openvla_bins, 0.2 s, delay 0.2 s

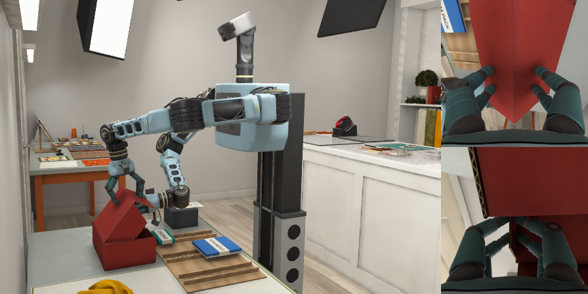R -353 219 1482, -93 14 -34, 35 8 -93, 4, tips 19 -13 129, 19 7 126, -19 11 128, -19 -10 127. L -312 166 1389, 15 97 21, -89 22 -39, 64, tips 18 40 131, 19 -41 131, -19 -41 131, -19 40 131. Base. Camera 552, 1 -99 -14

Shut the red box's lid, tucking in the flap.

153 125 140 128 127 129 11 128 128 128 128 128 128 128 128 128 128 128 128 128 128 128 128 128 128 150 128 128 128 128 128 128 128 128 128 128 127 128 128 128 128
